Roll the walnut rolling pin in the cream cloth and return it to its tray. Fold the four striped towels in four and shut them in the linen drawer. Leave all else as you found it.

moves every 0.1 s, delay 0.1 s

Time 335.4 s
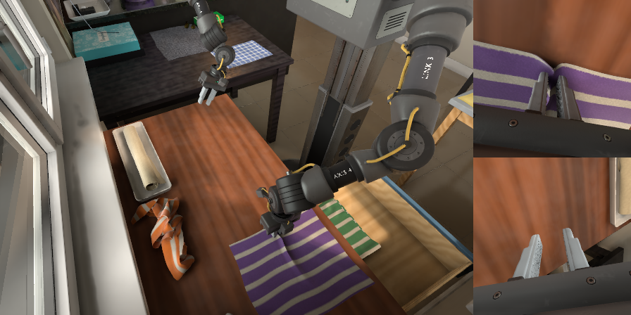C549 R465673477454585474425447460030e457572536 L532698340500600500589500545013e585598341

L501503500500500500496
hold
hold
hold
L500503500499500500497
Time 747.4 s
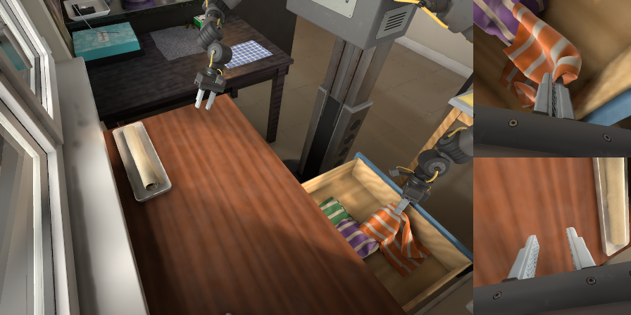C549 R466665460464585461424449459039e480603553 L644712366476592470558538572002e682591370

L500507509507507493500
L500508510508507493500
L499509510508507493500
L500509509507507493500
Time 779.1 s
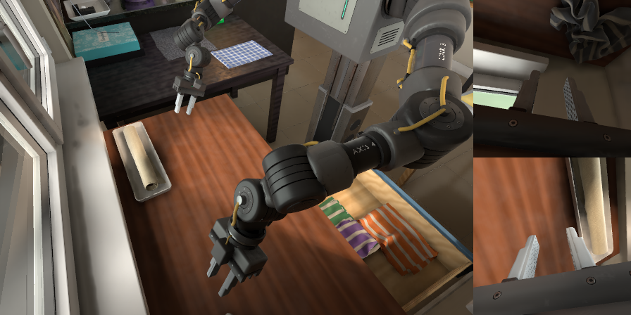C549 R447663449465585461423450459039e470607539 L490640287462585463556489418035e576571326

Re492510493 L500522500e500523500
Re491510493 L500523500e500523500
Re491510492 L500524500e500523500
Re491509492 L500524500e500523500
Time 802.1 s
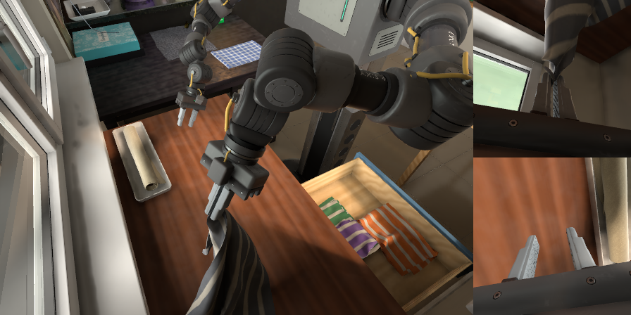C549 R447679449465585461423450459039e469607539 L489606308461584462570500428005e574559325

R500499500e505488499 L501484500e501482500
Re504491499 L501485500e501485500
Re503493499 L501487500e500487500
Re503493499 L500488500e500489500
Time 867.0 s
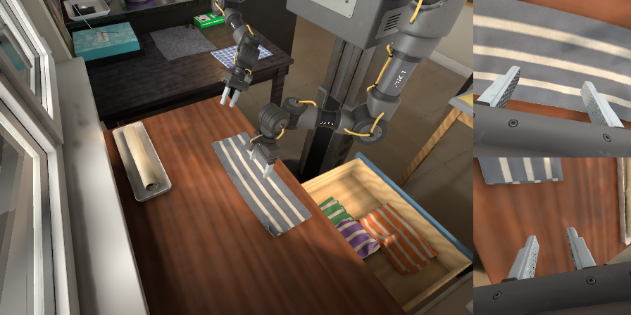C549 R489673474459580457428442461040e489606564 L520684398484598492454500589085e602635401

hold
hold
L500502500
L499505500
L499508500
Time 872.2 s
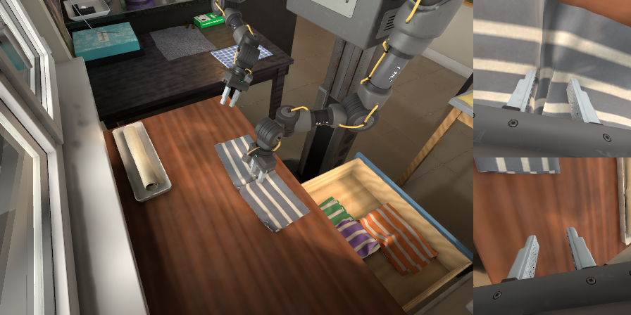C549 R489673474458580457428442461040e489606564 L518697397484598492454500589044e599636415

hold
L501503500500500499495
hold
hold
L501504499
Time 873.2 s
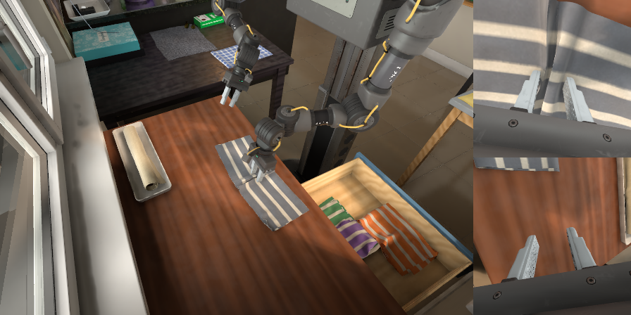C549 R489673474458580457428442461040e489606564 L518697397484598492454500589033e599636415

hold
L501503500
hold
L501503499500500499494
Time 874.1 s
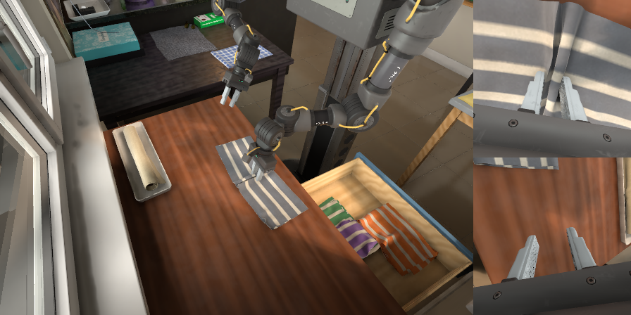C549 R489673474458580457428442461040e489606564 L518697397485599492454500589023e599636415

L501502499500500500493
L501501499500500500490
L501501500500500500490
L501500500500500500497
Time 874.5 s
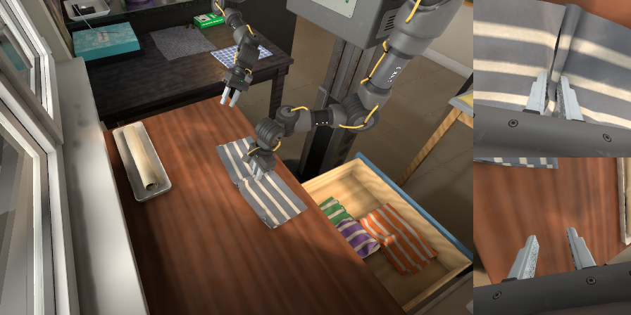C549 R489673474459580457428442461040e489606564 L518697397485599492454500589013e599636415

hold
hold
L500501500500500500494
L500500500500500500494
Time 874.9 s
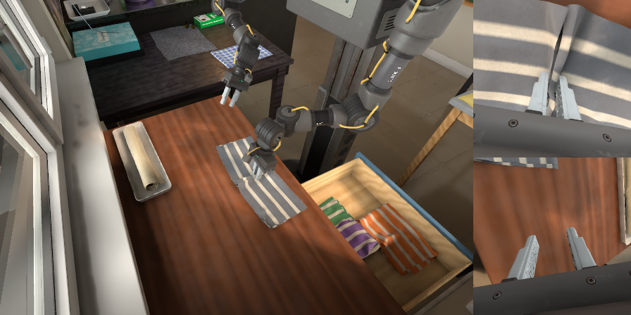C549 R489673474459580457428442461040e489606564 L518697397485599492454500589012e600636415

hold
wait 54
L500497500501500501500
L500493499502500501500
L500488499504500502500
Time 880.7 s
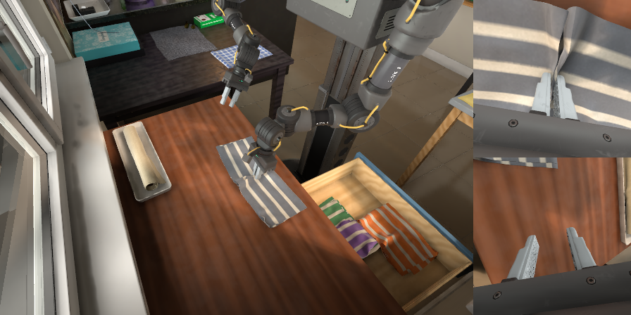C549 R489673474459580457428442461040e489606564 L518697397484598493454499589006e600636415

L501484499505500502500
L501480499505500503500
L501478499505500503500
L501479499505501503500
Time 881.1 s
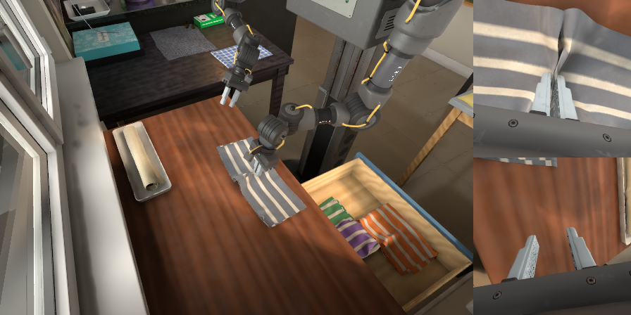C549 R489673474459580457428442461040e489606564 L518690396481598498454493588006e601636417

L501481499505501502500
L501486499504500502500
L500490499504500502500
hold
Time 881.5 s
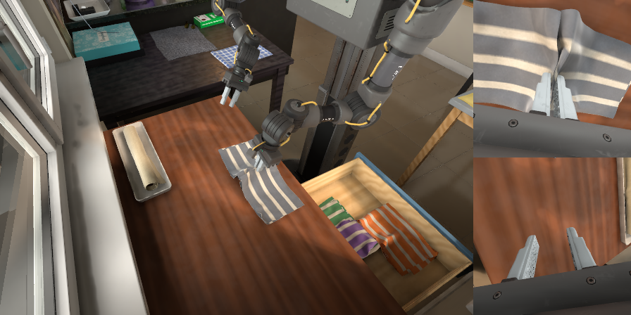C549 R489673474459580457428442461040e489606564 L519683396478597505455485588006e601636419

hold
hold
hold
hold
hold
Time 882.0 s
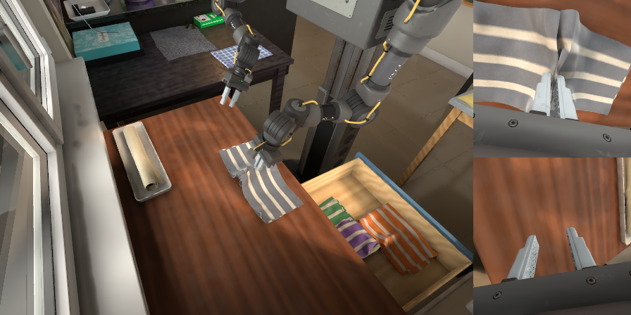C549 R489673474459580457428442461040e489606564 L519682396477597507455483588006e601636421

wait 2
Le503500504
hold
Le504499507
hold
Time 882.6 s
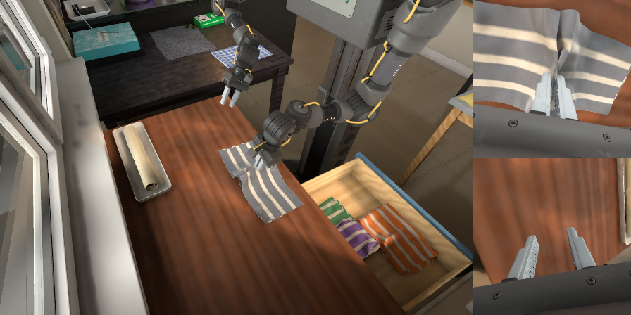C549 R489673474459580457428442461040e489606564 L519682396477597507455483588006e601636422

hold
L499497499499499503500
L498494498498499506500
L497491497497498508500
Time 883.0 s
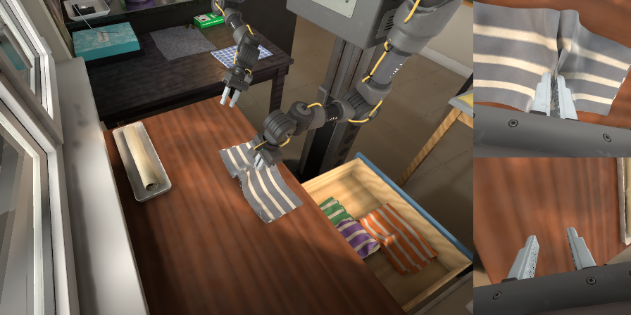C549 R489673474459580457428442461040e489605564 L519681396476597507455483588006e602635423

L497488497496498509500
L495485496495498510500e515501504
L495484495495498510500e515501502
L495485495496498510500e514500502
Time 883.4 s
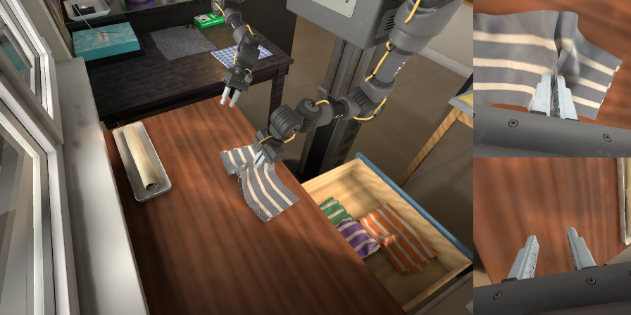C549 R489673474459580457428442461040e489606564 L517676394463593499455482588006e607635426

L496486496496498510500e512499504
L497489497497498509500e512500503
L497492499497499508500e510500503
L499496499e506500502
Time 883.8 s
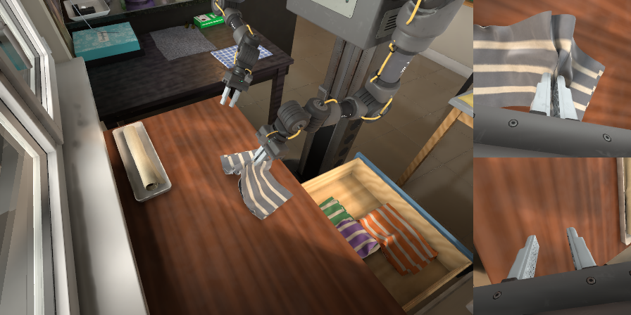C549 R489673474459580457428442461040e489606564 L515671392452587494455481587006e612636426

Le502499502
hold
hold
hold
hold
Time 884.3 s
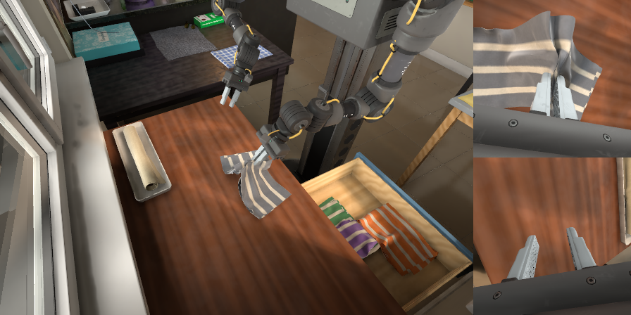C549 R489673474459580457428442461040e489605564 L515670392449586493455481587006e614635426

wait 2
L499500500e504502490
Le507503477
L500500499e509503469
Le507502468
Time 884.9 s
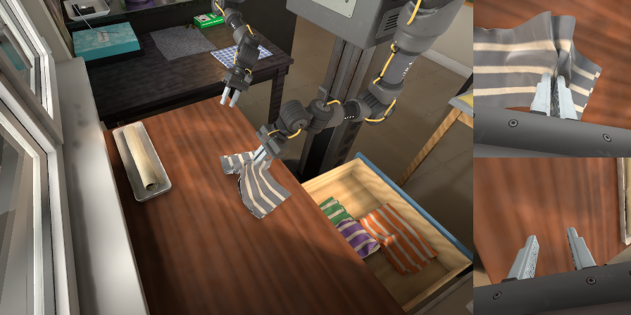C549 R489673474459580457428442461040e489606564 L515670393449586493455481587006e615636422

Le505500468
Le503499466
Le501498464
Le499497461
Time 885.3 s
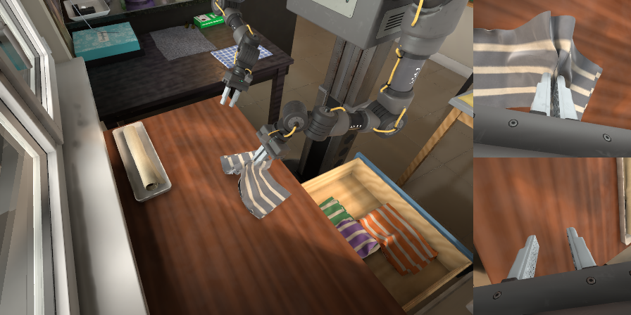C549 R489673474458580457428442461040e489605564 L515670392449586492455481587006e618636407

Le497494459
Le495491456
Le492489454
Le489486453
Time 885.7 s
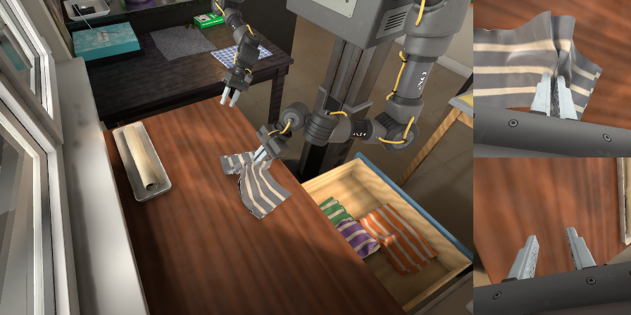C549 R489673474458580457428442461040e489605564 L515670392449586492455481587006e617634389

Le487483453
Le484480454
Le481477455
R500500500 Le479474457
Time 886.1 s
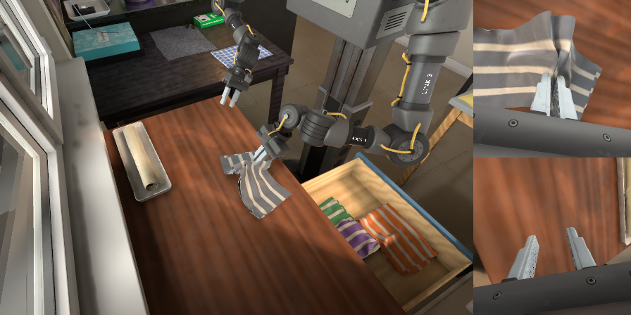C549 R489673474459580457428442461040e489606564 L515670392449586492455481587006e612627370

Le476472459
Le474470462
Le472469466
Le471468471
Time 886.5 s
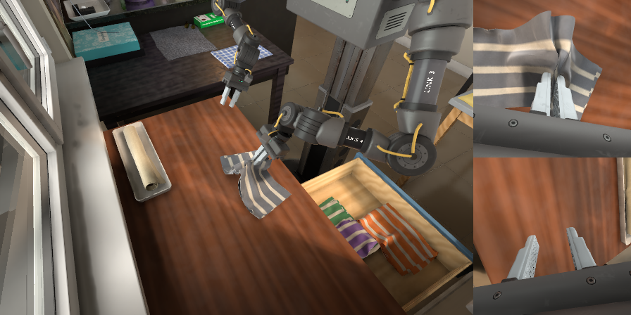C549 R489673474458580457428442461040e489606564 L515670392449586492455481587006e603616353

Le471469475
Le480479485
L500500500500500500500
hold
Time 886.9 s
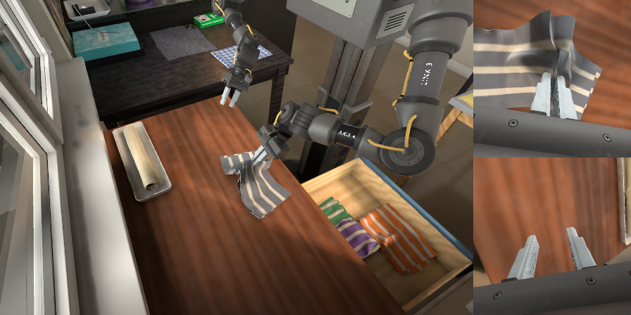C549 R489673474458580457428442461040e489606564 L515670392449586492455481587006e592605344

hold
hold
hold
L501498500502500499500
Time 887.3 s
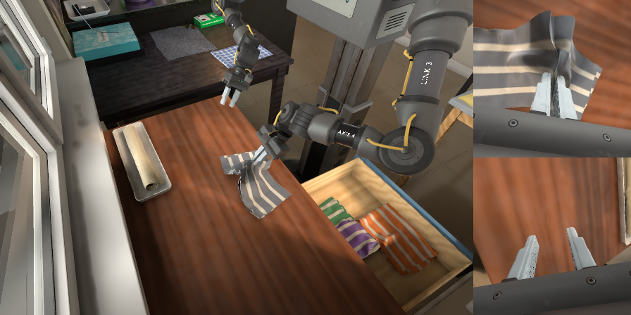C549 R489673474459580457428442461040e489606564 L515670392449586492455481587006e592604344

L501496499503500499500
L502492499504501499500
L502489499505501499500
L503486498505501498500
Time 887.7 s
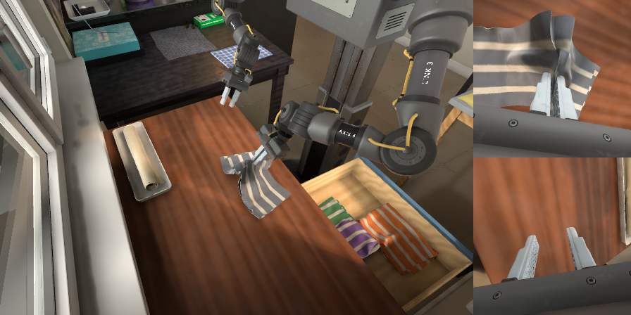C549 R489673474459580457428442461040e489606564 L515669392450587495455479587006e592604343

L503484497505501498500
L504482497506502497500
L505481497506502497500
L505481497506501498500
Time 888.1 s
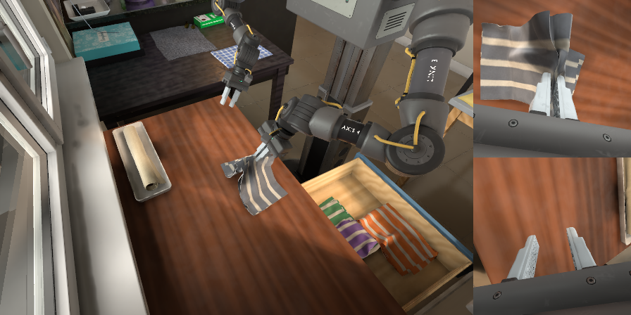C549 R489673474459580457428442461040e489606564 L517663391452588503456474586006e592599339

L505482498506501498500
L505483497506501498500
L505483497506502498500
L507485497506502498500
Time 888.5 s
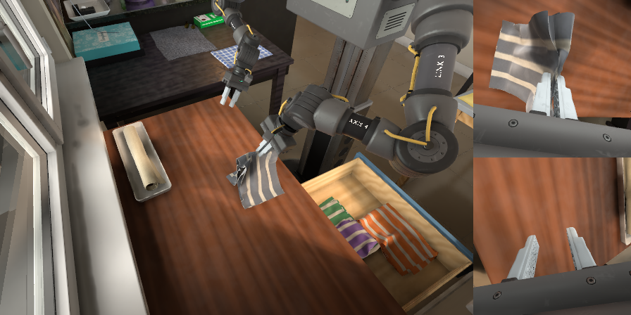C549 R489673474459580457428442461040e489606564 L519655390455589511457468584006e592594335

L508485498506502498500
L511485498506501499500
L514484497506501499500
L515484497506502499500
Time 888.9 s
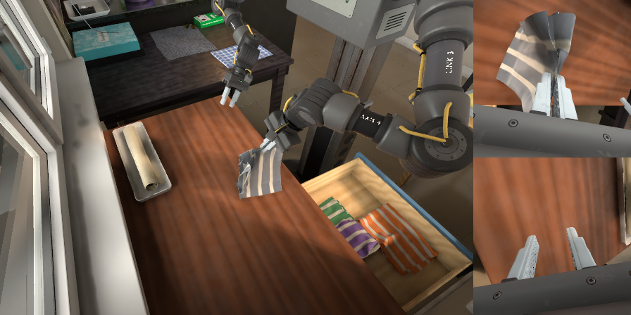C549 R489673474459580457428442461040e489606564 L522649389457588519458462582006e595589332

L514485498506502499500
L514487498505502499500
L513489498505501499500
L509492498505501499500
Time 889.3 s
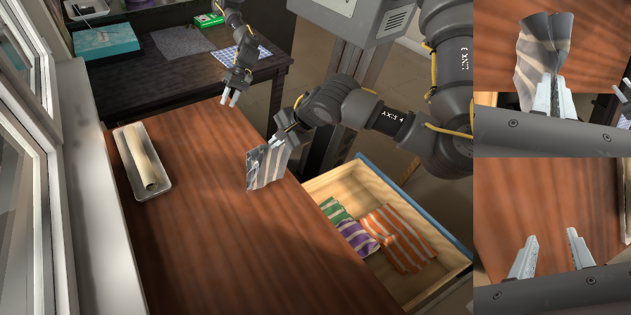C549 R489673474459580457428442461040e489606564 L528643388459587527459456580006e601584328

L506495499504501499500
L503497500
hold
hold
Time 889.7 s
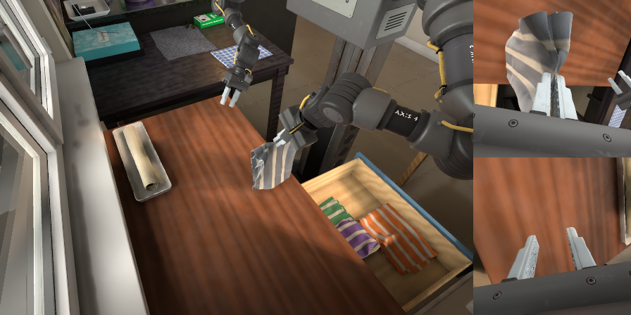C549 R489673474458580457428442461040e489606564 L531641387460586531459453578006e605582326

hold
hold
hold
hold
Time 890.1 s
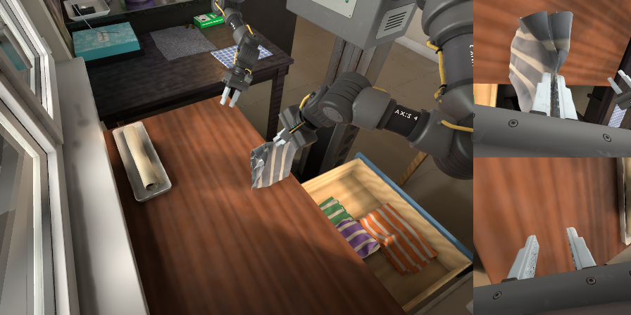C549 R489673474459580457428442461040e489606564 L531641388461586531459453578006e605582326

hold
hold
hold
hold
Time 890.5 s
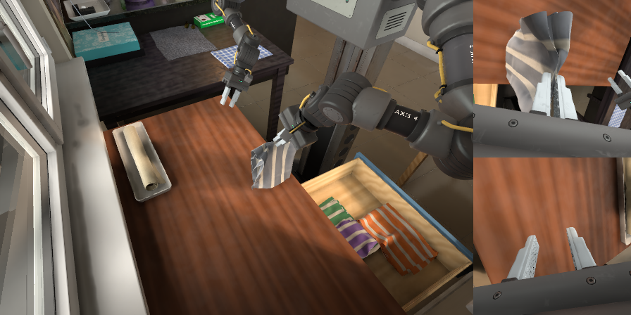C549 R489673474459580457428442461040e489606564 L531641388461586531459453578006e605582326

hold
hold
hold
hold
